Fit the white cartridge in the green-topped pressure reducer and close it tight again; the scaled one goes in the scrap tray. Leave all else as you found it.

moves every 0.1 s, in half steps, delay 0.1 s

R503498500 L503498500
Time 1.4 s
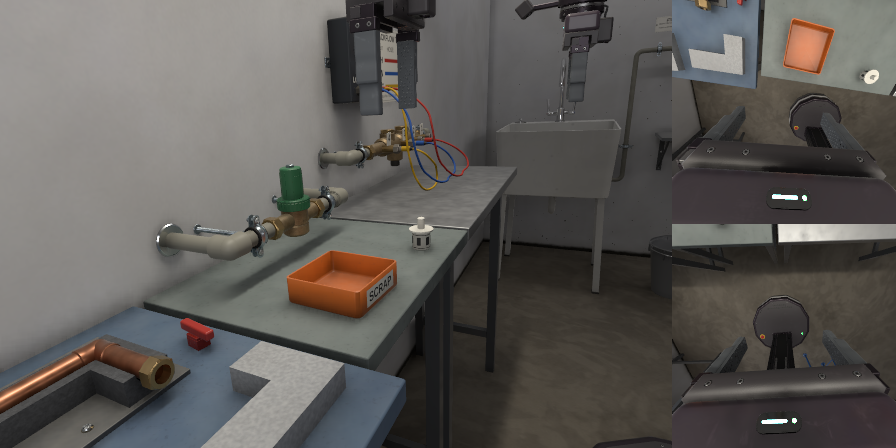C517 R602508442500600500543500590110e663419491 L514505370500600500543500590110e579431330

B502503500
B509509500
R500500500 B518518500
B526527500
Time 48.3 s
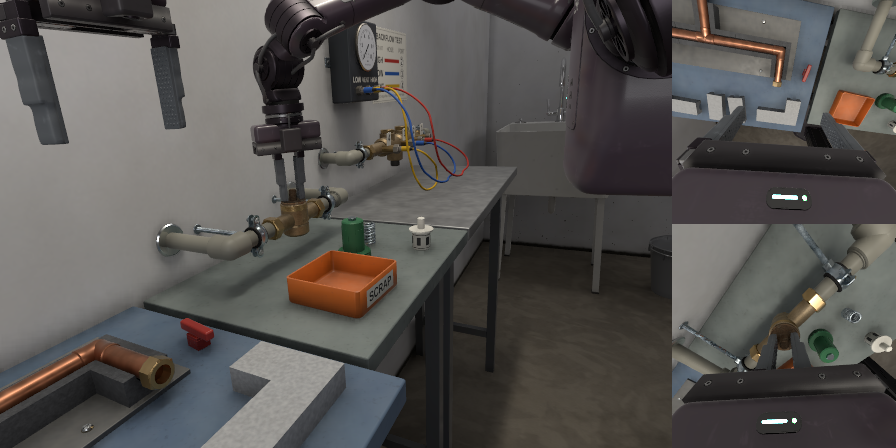C517 R478542435501600500595499533013e549450455 L453505345500600500543500590110e518431306

hold
R503496500
R503490500
R503480500
R503462500
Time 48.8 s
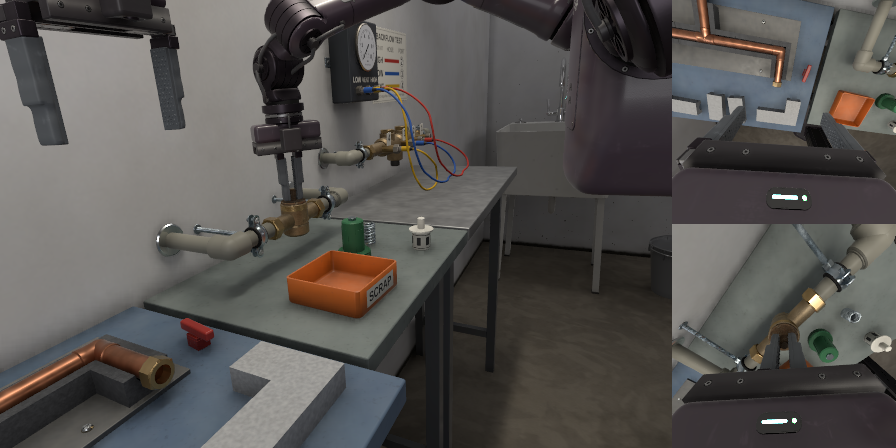C517 R478542435501600500594499533012e549450455 L452505345500600500543500590110e518431306

R504450501
R504448501
R504448501
R504464501
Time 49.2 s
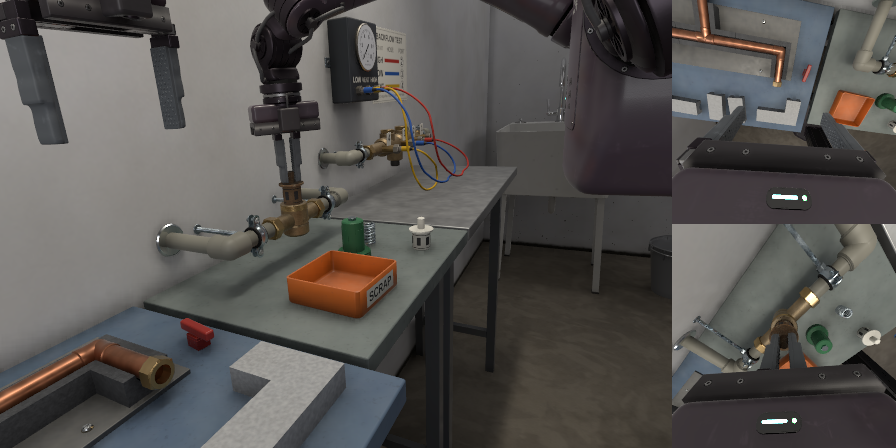C517 R478532435501600500594499533012e551446453 L453505345500600500543500590110e518431305

hold
R501510501
hold
hold
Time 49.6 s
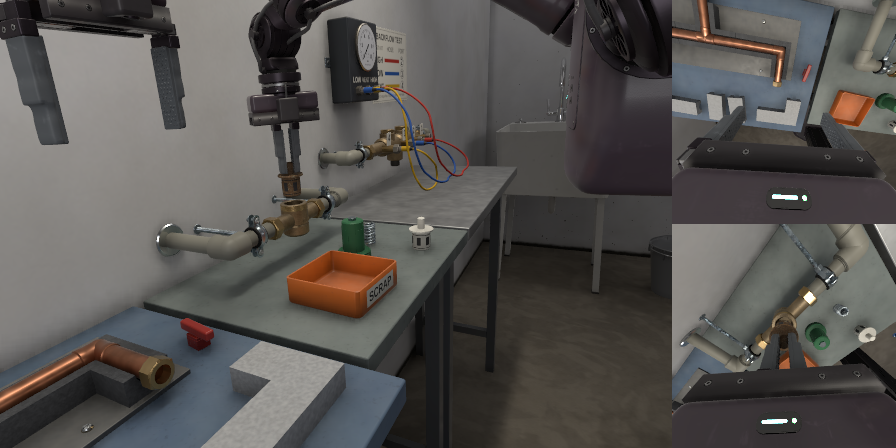C517 R477531435501600500595499533012e552444452 L453505345500600500543500590110e518431306

R508494494
R513492487
R518494473
R524496459
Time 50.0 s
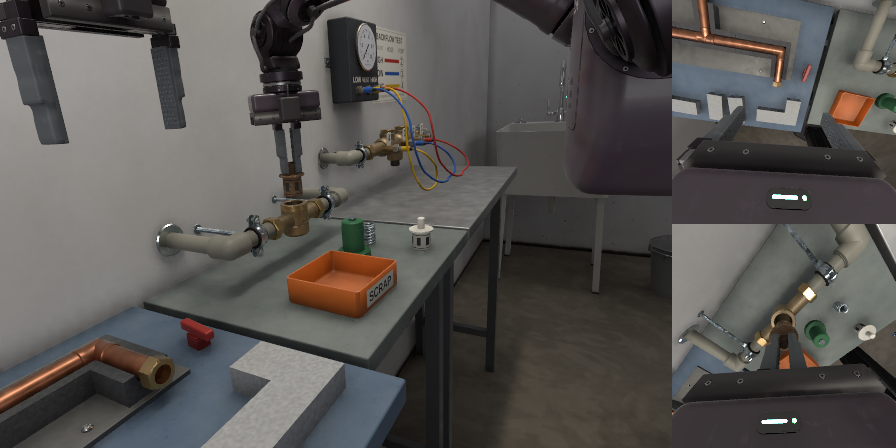C517 R479530433501600500594499533012e552444452 L453505345500600500543500590110e518431306

R532502445
R539510432
R543520425
R545530420
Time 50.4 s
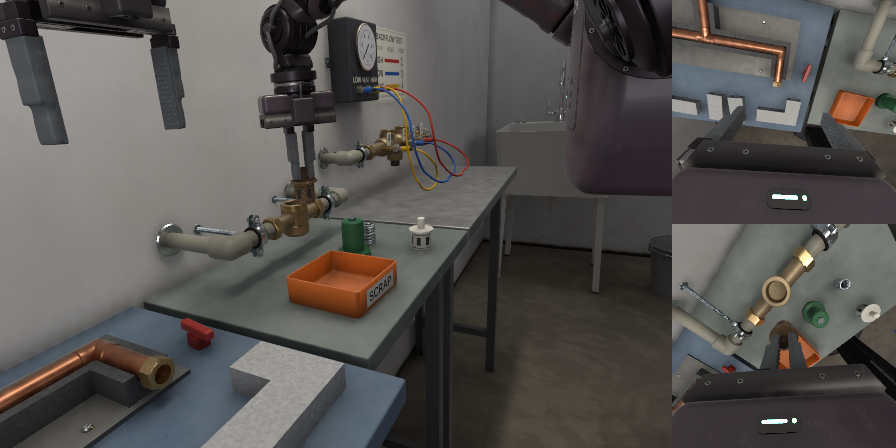C517 R485531420501600500594499533012e553443452 L453505345500600500543500590110e518431306

R543538422
R540542428
R535542439
R529538453
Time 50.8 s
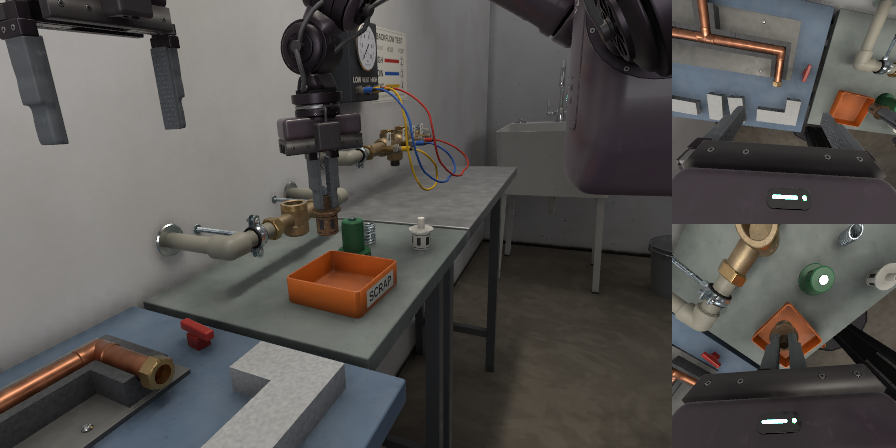C517 R494540403501600500595499533012e550446449 L453505345500600500543500590110e518431306

R520532469
R511524483
R507512493
hold
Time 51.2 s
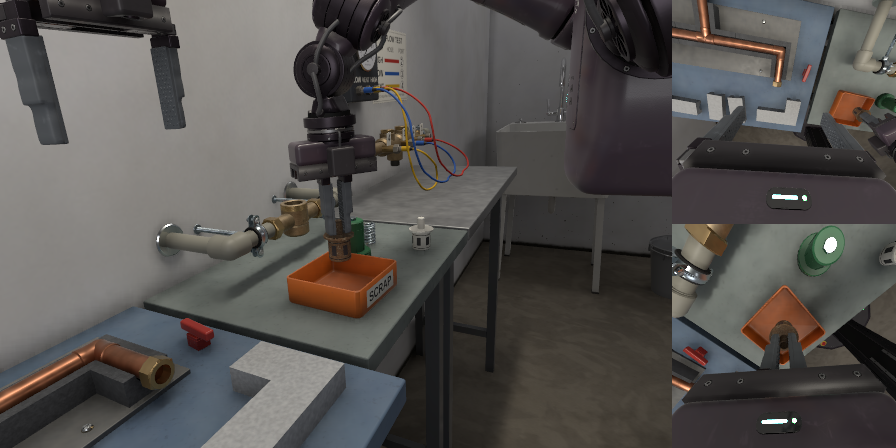C517 R497547396501600500594499533012e547450447 L453505345500600500543500590110e518431306

R503498503
hold
hold
hold
R503526500
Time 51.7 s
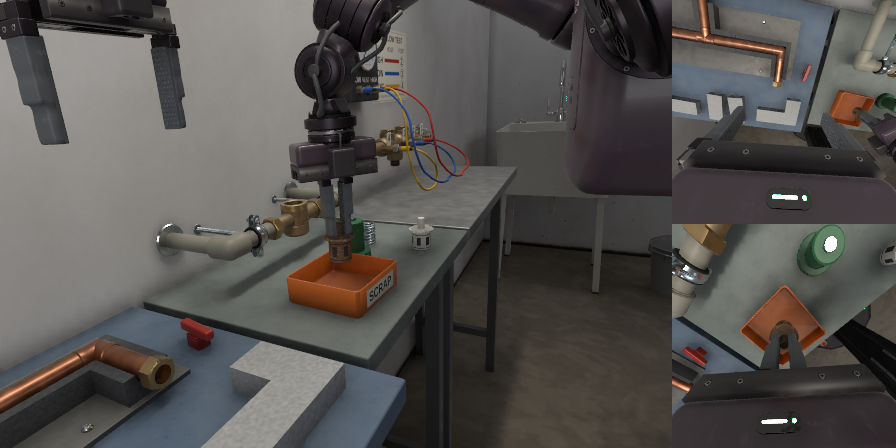C517 R497547396501600500594499533012e547450447 L453505345500600500543500590110e518431306

R503550500
R503548500
R501532501
R504520501
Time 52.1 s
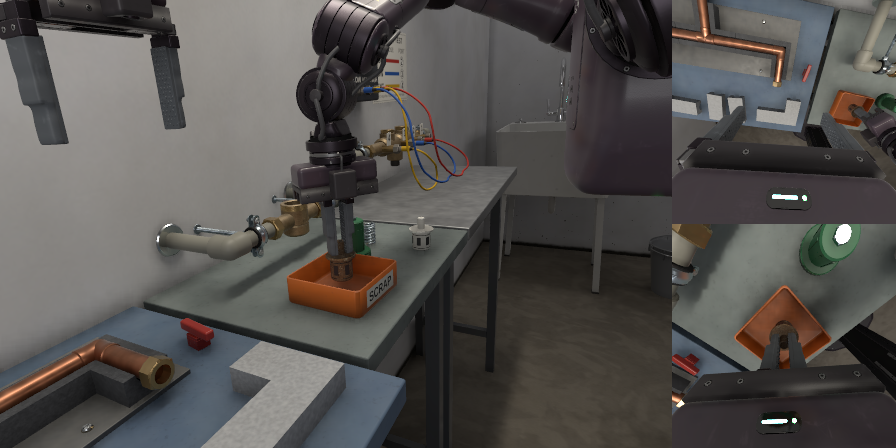C517 R497555396501600500595499533012e545454446 L453505345500600500543500590110e518431306

R506512500499500501518
hold
hold
hold
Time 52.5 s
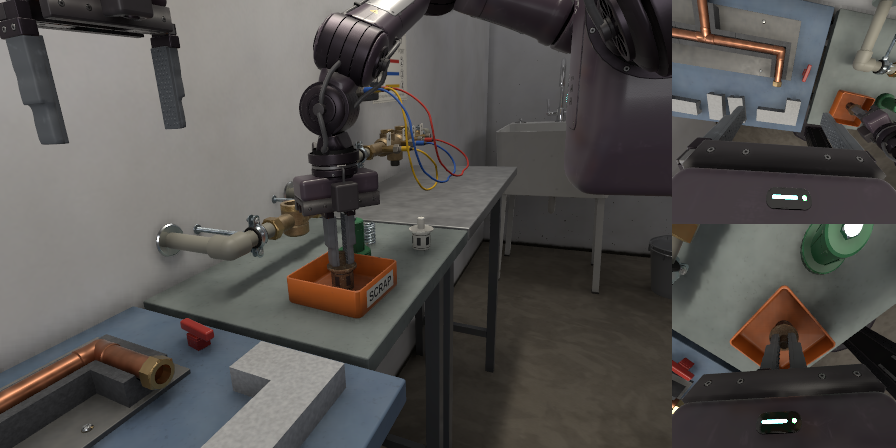C517 R498558396500600500595500533012e544456447 L453505345500600500543500590110e518431306

hold
R501500501
hold
hold
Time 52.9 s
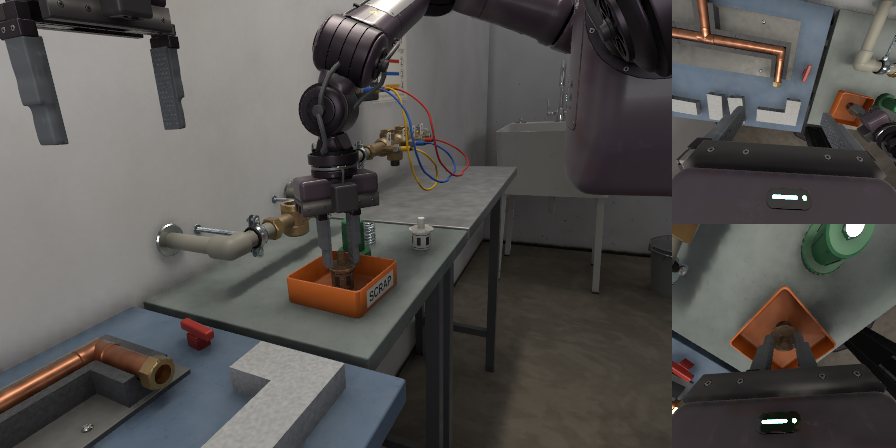C517 R497559396501600500595500533030e544456447 L453505345500600500543500590110e518431306

R503472500
R504448501
R507448507
R513460513500500500503
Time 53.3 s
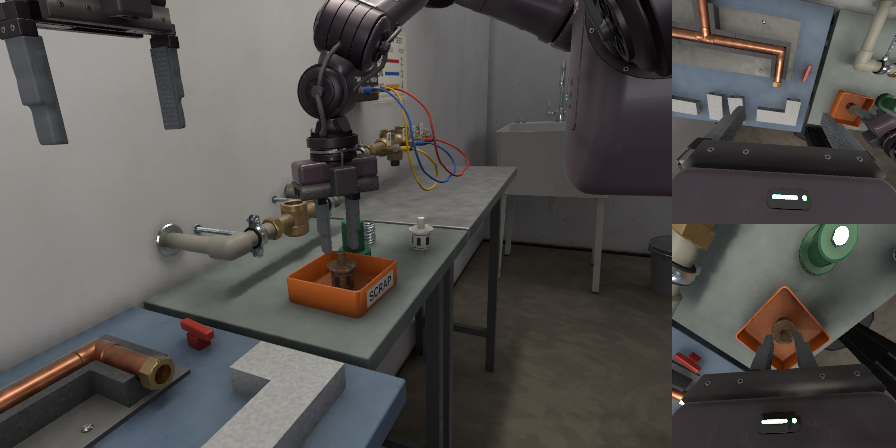C517 R497552397500600500595500533030e546453447 L453505345500600500543500590110e518431306

R523470522
R534478534500500500504
R544486546
R554492556
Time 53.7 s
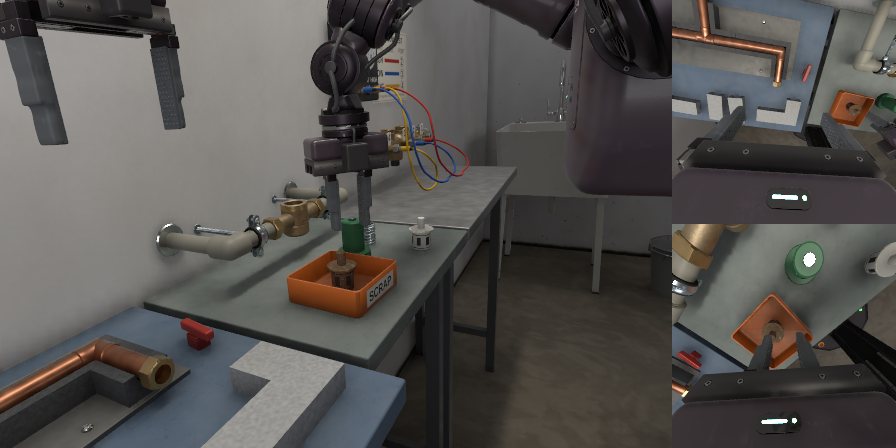C517 R503546402500600500594500533034e550448453 L453505345500600500543500590110e518431306

R564498566
R570502572
R571506573501500499503
R570510572
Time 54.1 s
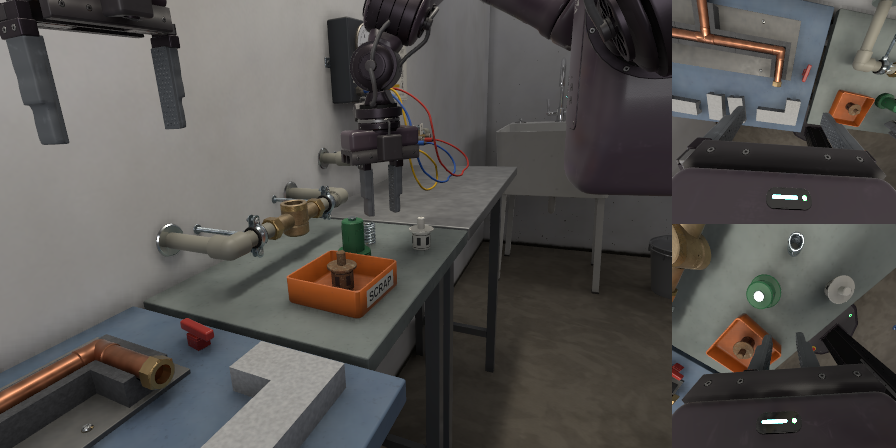C517 R517546417500600500595500533037e559446469 L453505345500600500543500590110e518431306

R564512566e553498558
R558512560500500500500e551500548
R550514549
R539514538
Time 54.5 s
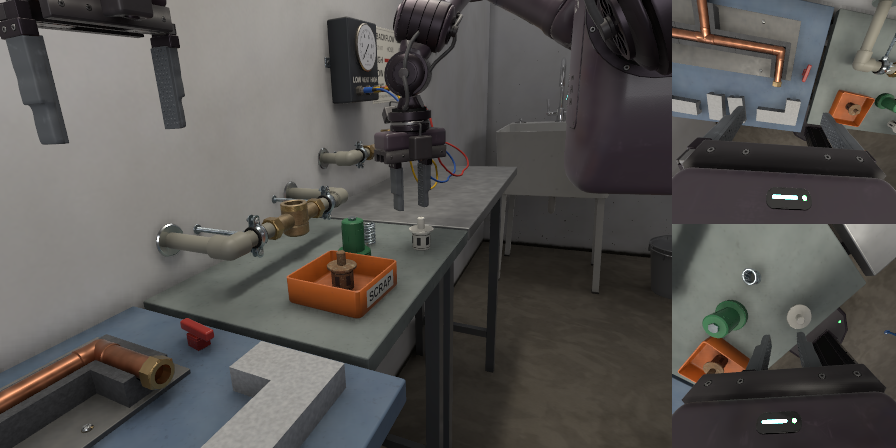C517 R530549431500600500594500533037e571446482 L453505345500600500543500590110e518431306

R524510527
R514506514
R506504506
R504502501
